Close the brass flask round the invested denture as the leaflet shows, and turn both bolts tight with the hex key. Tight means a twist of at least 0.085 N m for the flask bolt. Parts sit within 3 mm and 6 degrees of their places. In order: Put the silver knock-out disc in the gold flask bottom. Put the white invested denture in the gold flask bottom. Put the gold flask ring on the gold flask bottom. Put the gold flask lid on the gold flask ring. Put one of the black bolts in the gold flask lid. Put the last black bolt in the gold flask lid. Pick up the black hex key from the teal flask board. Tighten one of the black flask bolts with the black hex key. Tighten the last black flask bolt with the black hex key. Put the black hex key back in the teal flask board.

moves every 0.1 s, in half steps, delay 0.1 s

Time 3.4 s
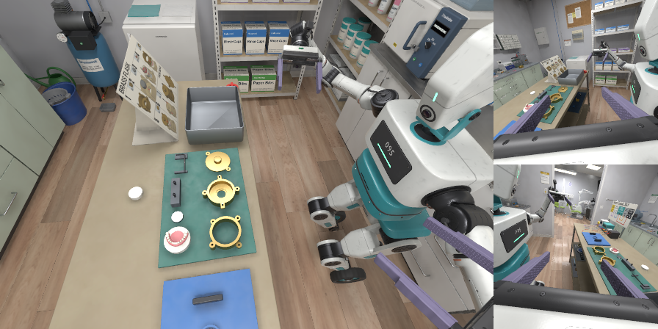C554 R556615422493533406400499507128e612645496 L580598284454526585588497548128e647646230

hold
R500496500 L500496500
R500486500e500486500 L500486500e500486500
R500474500e502472501 L500474500e500474500
R500462500e500462500 L500462500e500462500
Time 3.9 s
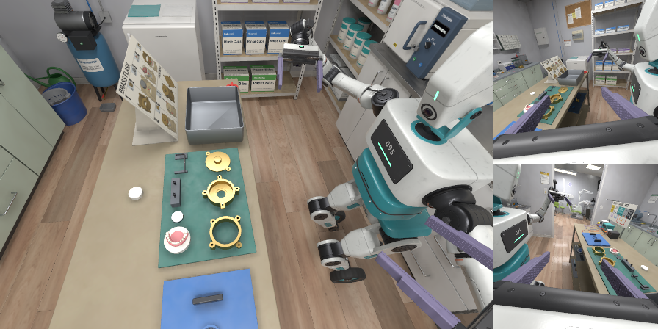C554 R556611422493533406400499507128e612642496 L580594284455526585588497548128e647642230

R500452500e494456498 L500452500e501452498
R500452500e494458498 L500452500e501452498
R500460500e496462499 L500460500e500460500
R500462500e500462500 L500462500e500462500
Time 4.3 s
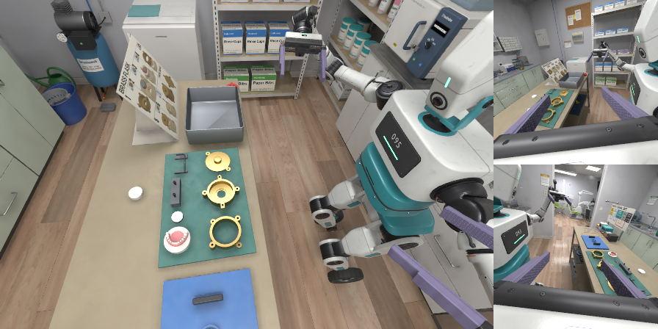C554 R556601422493533406400499507128e611633495 L580584284455526585588497548128e647632230

R500464500e502462501 L500464500e500466500
R500464500e500464500 L500464500e500464500
R500466500e500464500 L500466500e500466500
R500464500e500464500 L500464500e500464500
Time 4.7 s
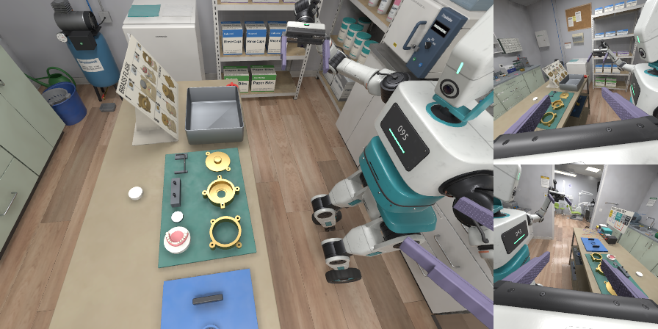C554 R556593422493533406400499507128e611625495 L580576284455526585588497548128e647624230

R500464500e500464500 L500464500e500464500
R500466500e500464500 L500466500e500466500
R500466500e502466501 L500466500e500466500
R500466500e500466500 L500466500e500466500
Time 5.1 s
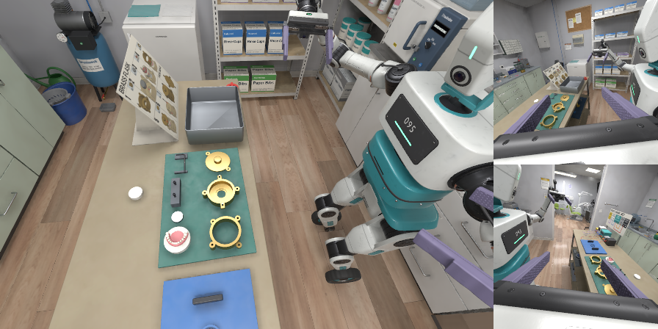C554 R556585422493533406400499507128e611617495 L580568284455526585588497548128e647616230

R500466500e500466500 L500466500e500468500
R500474500e504468501 L500474500e499474502
R500486500e508478503 L500486500e497488503
hold
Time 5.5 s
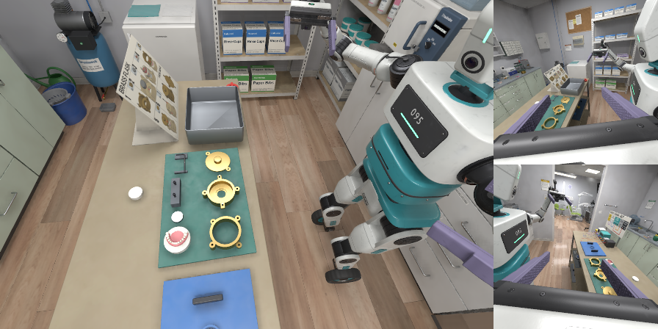C554 R556579422493533406400499507128e612610496 L580562284454526585588498548128e647611230

hold
hold
hold
hold
B504500500
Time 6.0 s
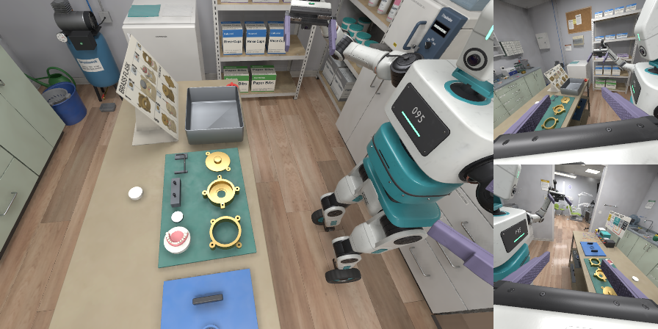C554 R556579422493533406400499507128e612610496 L580562284454526585588497548128e647611230

B514500500
B527500500
B540500500
R494502500 B550500500
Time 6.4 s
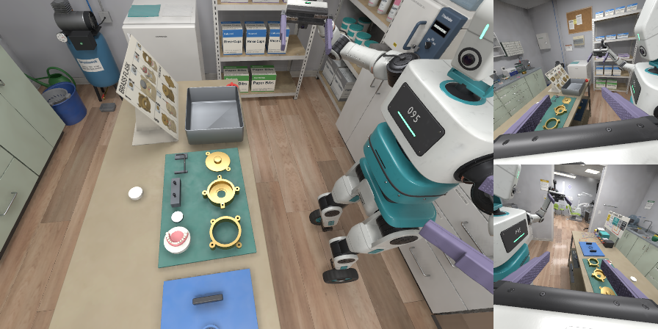C554 R545579421493533406400499507128e601610495 L570562284454526585588498548128e636611230

B556500500
B560500500
B560500500
B556500500
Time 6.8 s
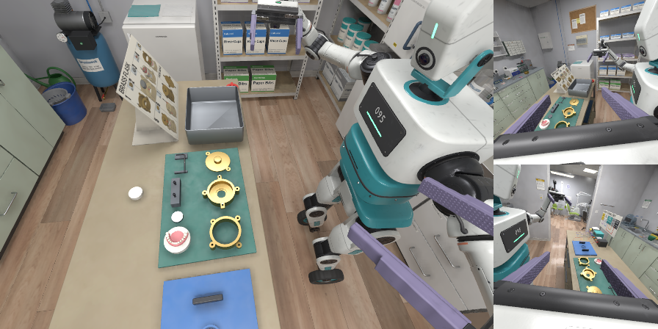C554 R518579420493533406400499507128e575610494 L543562283454526585588497548128e609611229

B550500500
B541500500
B530500500
B517500500
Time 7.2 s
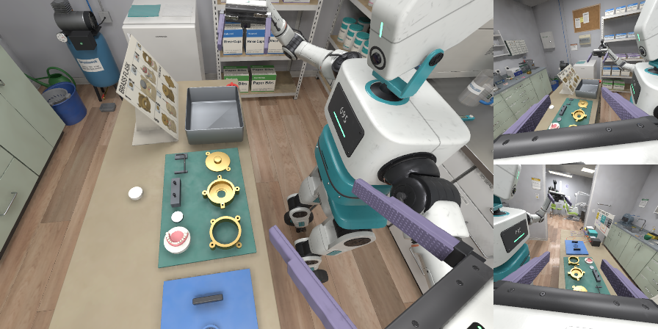C554 R500580420493533406400499507128e556610493 L525563282455526585588497548128e590611228

hold
hold
hold
hold
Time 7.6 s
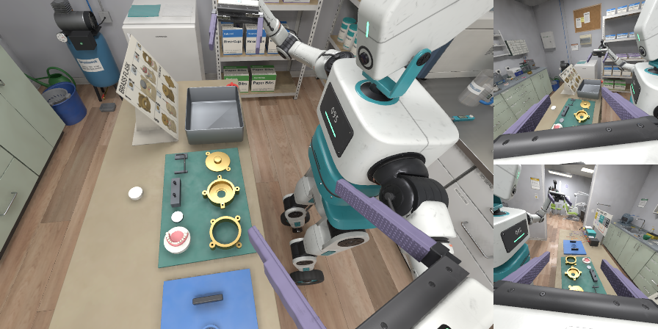C554 R499579420493533406400499507128e555610493 L523562282455526585588498548128e589611228

hold
hold
hold
E497506
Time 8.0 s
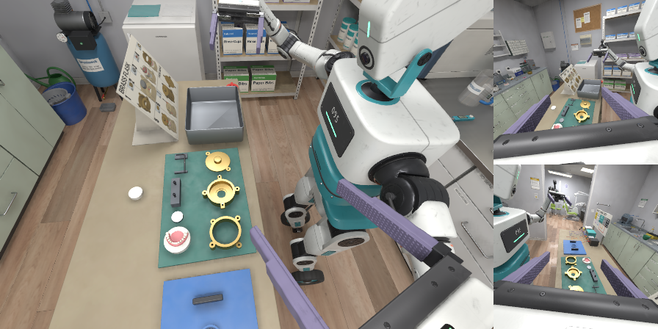C554 R499579420493533406400499507128e555610493 L523562282455526585588497548128e589611228

E487527
E471558
E457586
E451597
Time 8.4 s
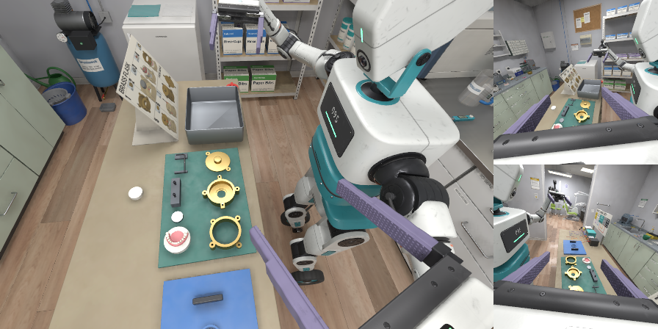C554 R498579420493533406400499507128e555610493 L523562282454526585588497548128e589611228

E457586
E472557
hold
hold
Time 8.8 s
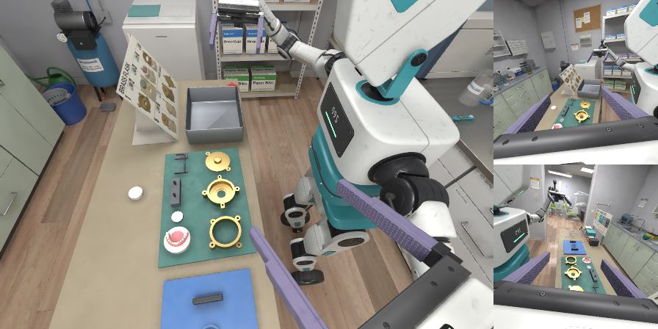C554 R498579420493533406400499507128e555610493 L523562282455526585588497548128e589611228

hold
hold
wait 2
L482516503500500500460
L462532506500500500460
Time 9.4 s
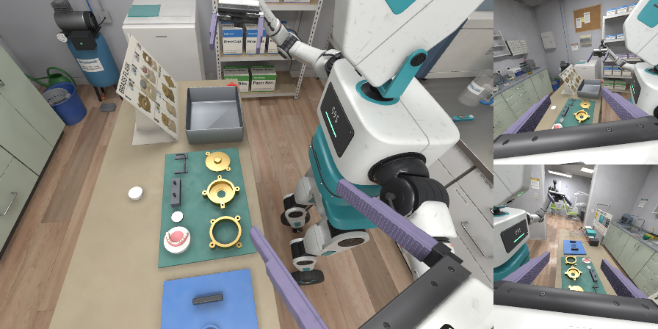C554 R498579420493533406400499507128e555610493 L522563282454526585588498548128e589611228

L441550508500500500460
L427562509500500500460
L421566511500500500460
L421568513500498500467
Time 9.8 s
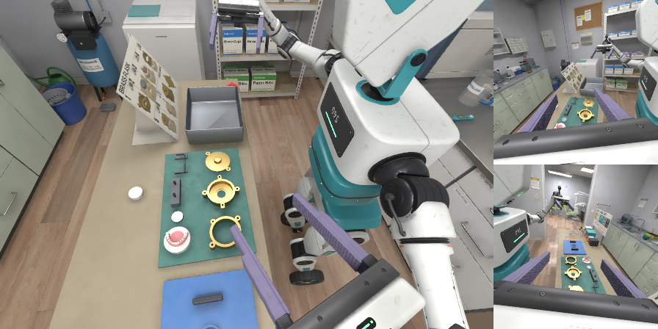C554 R498579420493533406400499507128e555610493 L508575284455526585588497547074e589613228

L423570517
L424570523
L428570528e486480497
L432570530e470508504
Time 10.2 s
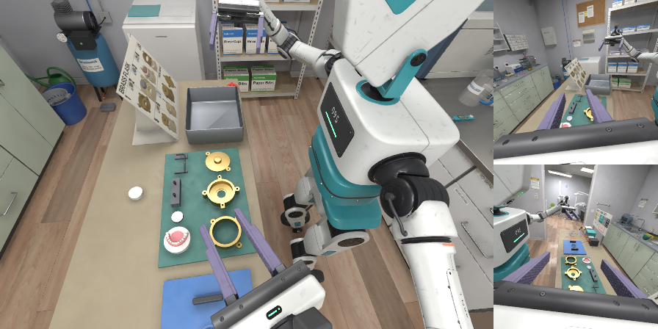C554 R498579419493533406400499507128e555610493 L492590289455526585588497547052e587609228

L442562530496490494500e468514506
L452554529491480485500
L460548528487474481500
L464546526485472479500
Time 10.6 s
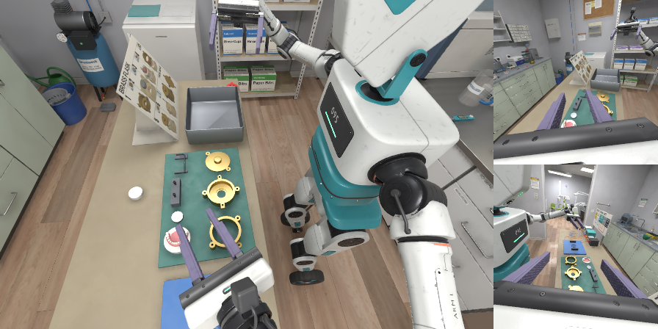C554 R498579419493533406400499507128e555610493 L480604296450534580583493555052e581610229

L464548524487472479500
L464548526487472479500
L466548528487472479500
L468550530487472479500
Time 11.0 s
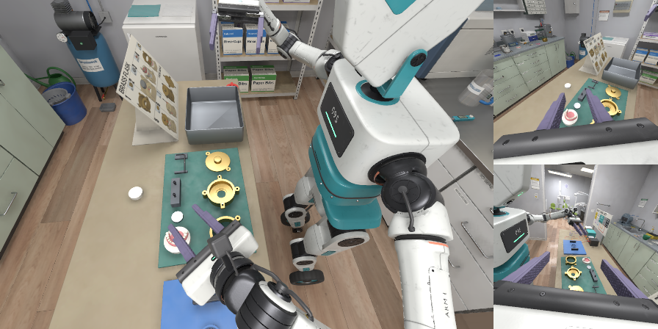C554 R498579419493533406400499507128e555610493 L472615302442550564568487572052e572611231

L470552532485472477500
L472550534485472477500
L472550534487472479500
L472552534487472479500
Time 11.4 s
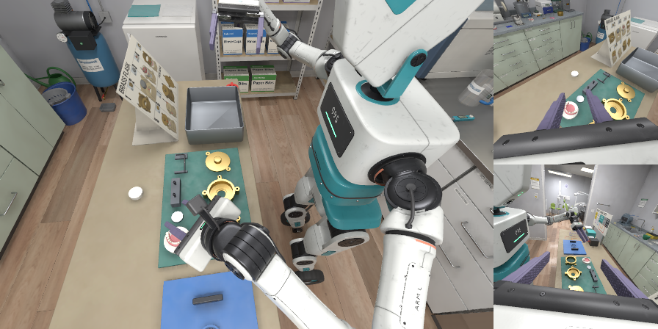C554 R498579420493533406400499507128e555610493 L464628310441568543546485587052e557615238

L472552534487472479500
L474552536485472479500
L476552537485472479500
L476552537487472479500
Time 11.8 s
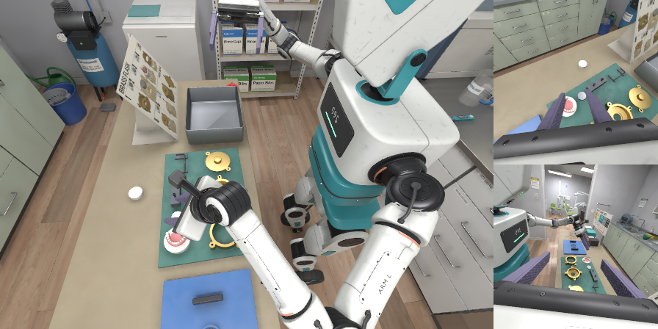C554 R498579420493534406400499507128e555610493 L458640318446581522524489596052e539617252

L476552537487474479500e435490574
L478552537485474477500e441484574
L480552533487474479500e449490577
L482556527489478483500e464504570
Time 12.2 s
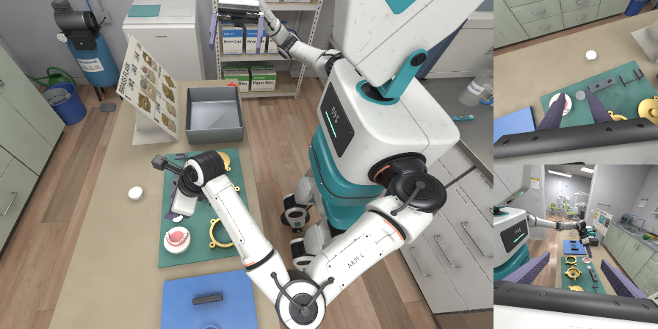C554 R498579419493533406400499507128e555610493 L453651325457590506505496600052e526615268

L489562517493486490500
L495564510
L498554504
L500538502502502502500
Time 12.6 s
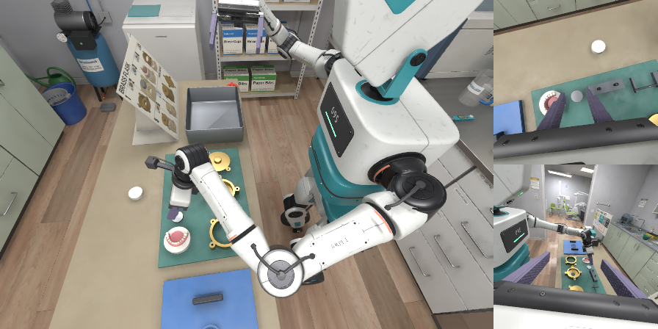C554 R498579420493533406400499507128e555610493 L451664328463593498496501600052e524619275

L500520500
L500506500
hold
hold
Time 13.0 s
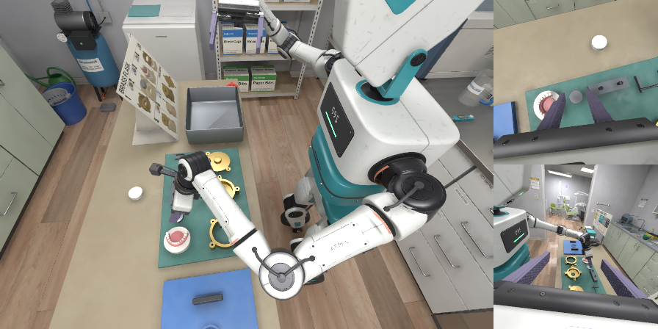C554 R498579420493533406400499507128e555610493 L451668329462593499497500600052e525620274

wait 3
L498500500500500500497
L498502498
L496504498
L496508498500498500500
L496514500
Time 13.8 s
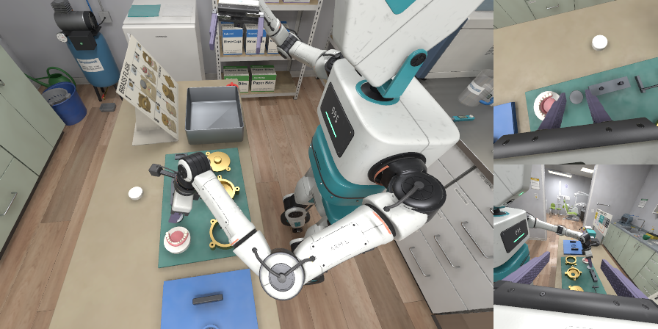C554 R498579419493533406400499507128e555610493 L451669328463593498496500600049e525621274

L496518500
L498524500
L500528500
L500524500500500500497
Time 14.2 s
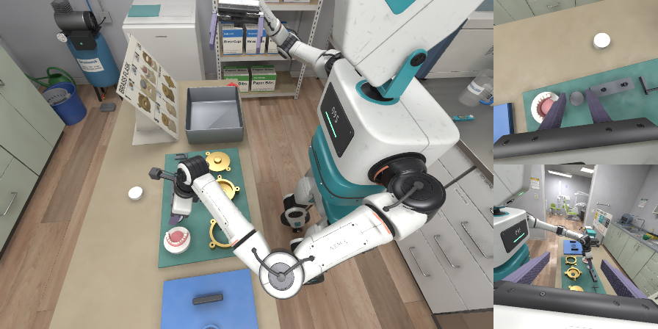C554 R498579420493533406400499507128e555610493 L450673328463593498496500600049e526623275

L500516500
L500508500
hold
hold
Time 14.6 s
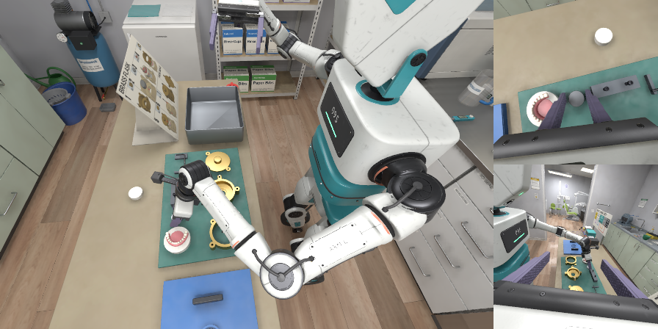C554 R498579420493533406400499507128e555610493 L450676328463593498496500600046e526624275

L500500500500500500497
hold
L500500500500500500497
hold
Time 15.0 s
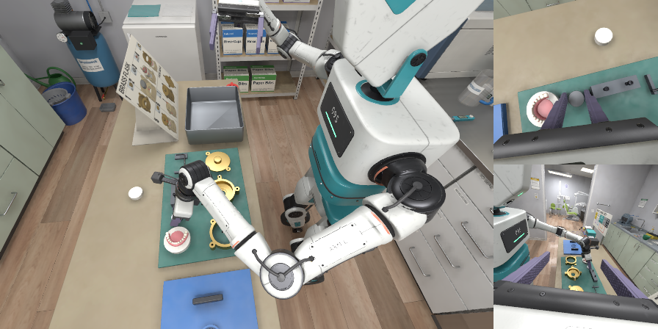C554 R498579420493533406400499507128e555610493 L450676328463593498496500600040e526624275

L500500500500500500497
hold
L500500500500500500497
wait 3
L500490500
L502476502
L506450504
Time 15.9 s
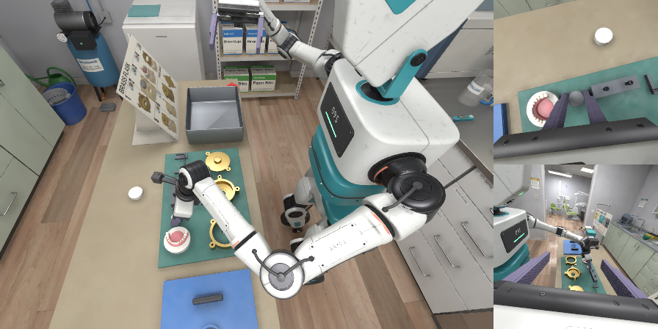C554 R498579419493533406400499507128e555610493 L450675328463593498496500600039e526623275

L515432511500502500500
L542446527500512500500
L567476544500522500500
L579494549500524500500
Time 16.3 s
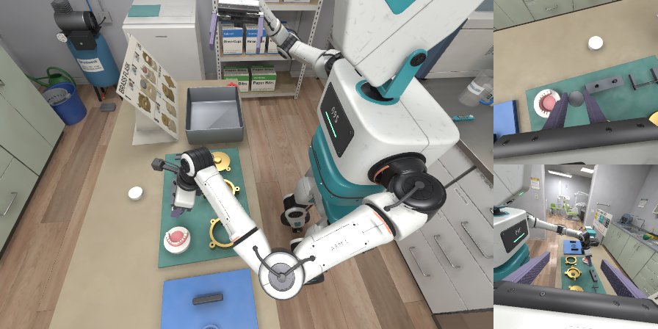C554 R498579420493533406400499507128e555610493 L457663333462593501502500600039e526620273

L583500553500522498500
L583502553500522498500
L581502553500522498500
L573508549500520498500
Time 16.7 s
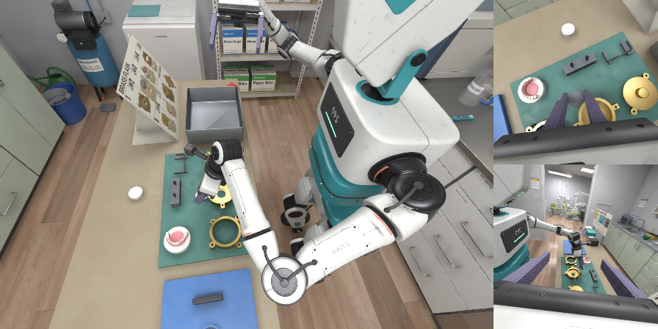C554 R498579420493533406400499507128e555610493 L477663346463593508522500598039e527622273

L561516542500518498500
L537520522
L512520507500504500500
L502514500
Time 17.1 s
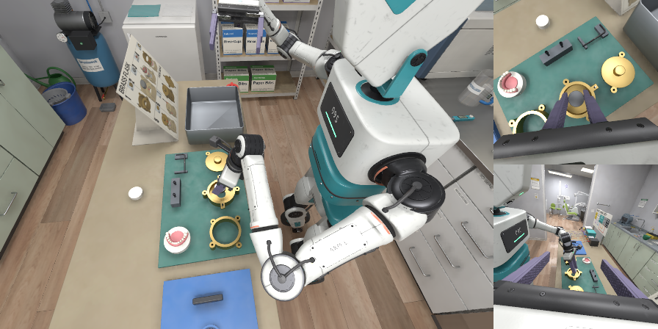C554 R498579420493533406400499507128e555610493 L486666351464593511530500596039e527625274

hold
hold
hold
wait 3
L500500500
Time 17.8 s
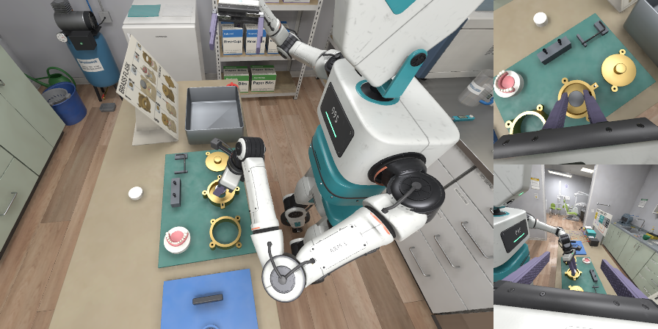C554 R498579420493533406400499507128e555610493 L486668351464593511530500595039e528626274

L500502500
hold
L500504500
L500506500
L500510500
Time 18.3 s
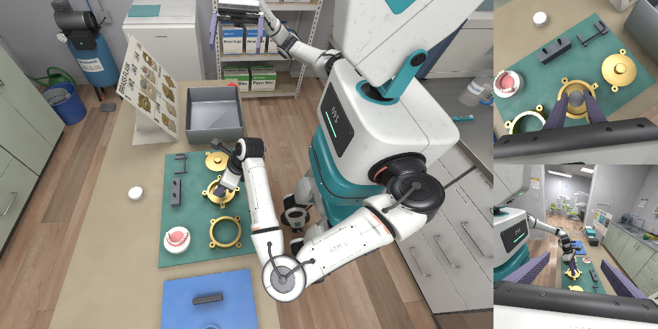C554 R498579420493533406400499507128e555610493 L486668351464593511530500595039e528626273

L500516500
L500520500
L500522500
L500522500
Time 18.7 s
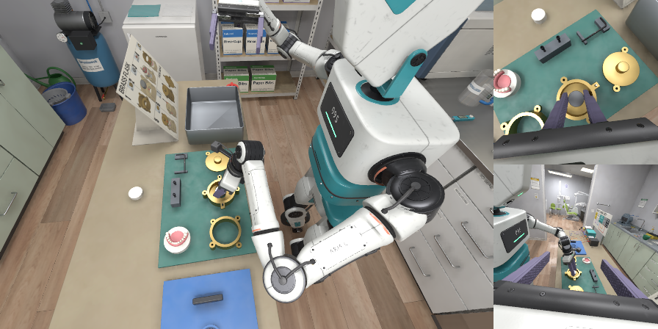C554 R498579420493533406400499507128e555610493 L486672351464593511530500595039e529628273

L500514500
L500506500
hold
L500502500
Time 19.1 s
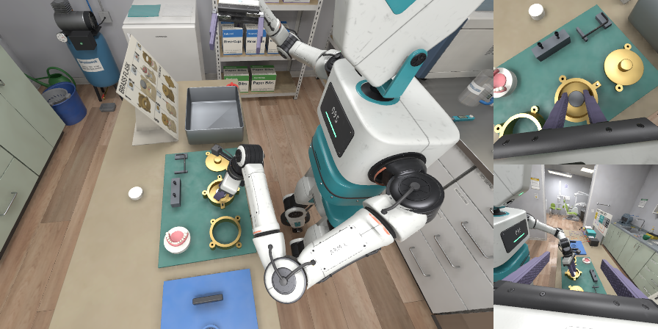C554 R498579420493533406400499507128e555610493 L486675351464593511530500595039e530629273

hold
hold
L500502500500500500507
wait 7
L500482500
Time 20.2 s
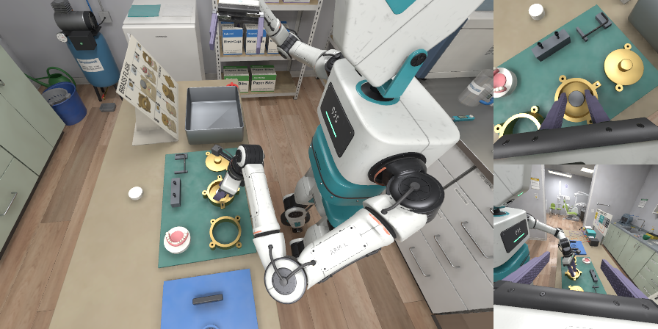C554 R498579420493533406400499507128e555610493 L486675351464593511530500595046e530629273

L500458500
L500442502
L500440502498506500540
L498460500484540505540
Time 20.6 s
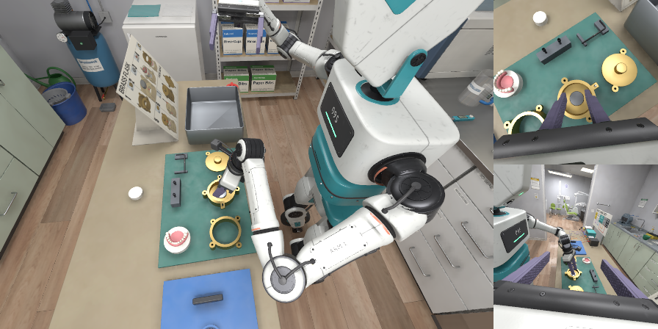C554 R498579420493533406400499507128e555610493 L486664352464593512532500595046e527624274

L500486500469574510540
L500496500465588510540
L500496500465592510540
L500496500465594512527
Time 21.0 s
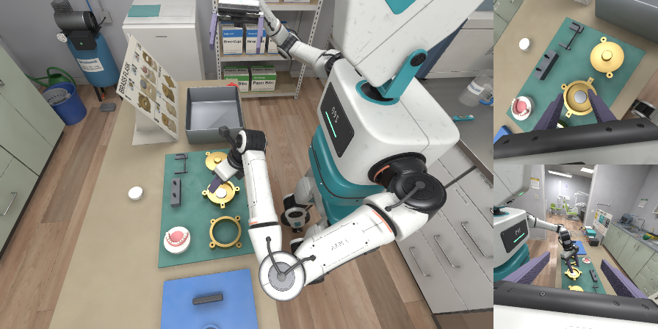C554 R498579420493533406400499507128e555610493 L486661351464593511575522562082e525616272

L498496498467586510500
L489498485484552503500
L476498470502518496500
L463500454513504489500
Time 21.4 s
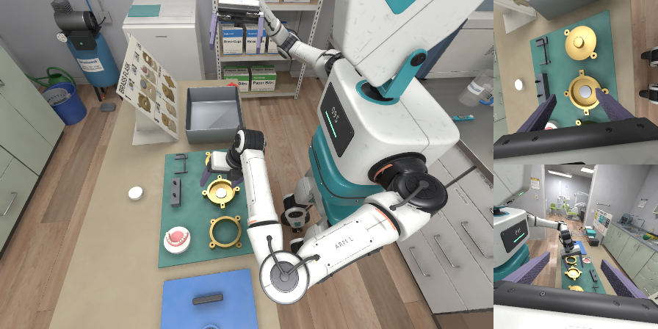C554 R498579420493533406400499507128e555610493 L484661349466593513594533513098e526611267

L452498441517502485500
L446498434519502485500
L446496434519502487500
L448496435517502487500
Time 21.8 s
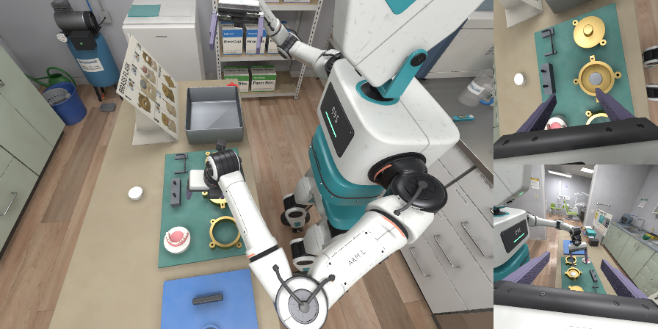C554 R498579420493533406400499507128e555610493 L473660336476594526597520515098e533612258

L448498435517502485500
L448498435517500485500
L448498437517500487500
L453504445515502489500
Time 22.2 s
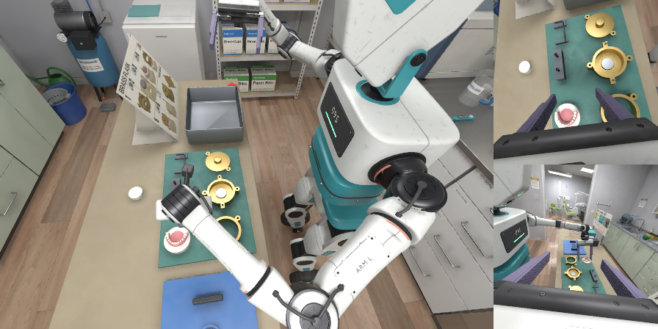C554 R498579419493533406400499507128e555610493 L462660321488591539598507516098e533612257

L463516456513502491500
L478524475
L495524490
L500514498
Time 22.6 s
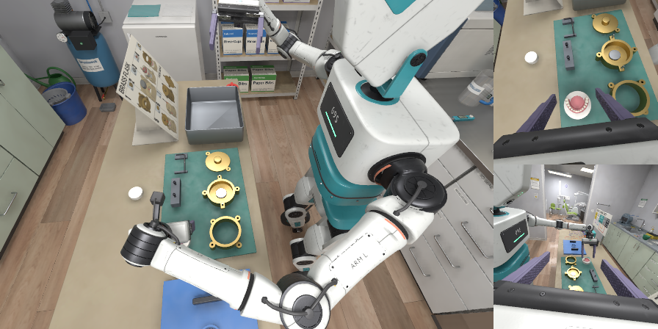C554 R498579419493533406400499507128e555610493 L455663314493588547599500515098e531613260

L500506500
hold
hold
hold
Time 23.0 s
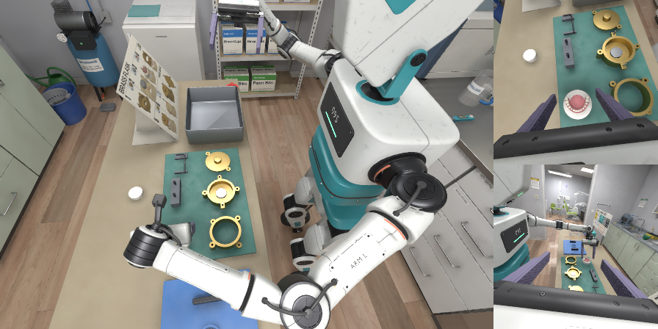C554 R498579420493533406400499507128e555610493 L455665313493589546599500515098e531613260

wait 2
L500502500500502498494
L500504500498506498500
L500508500496510500500
L502510500494512500500
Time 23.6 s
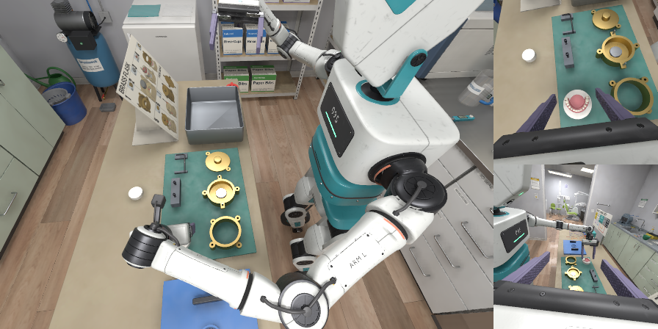C554 R498579419493533406400499507128e555610493 L455665314495589545599500512098e530613261

L502518500496508500494
L500526500498504500500
L500526498498502500496
L500518500
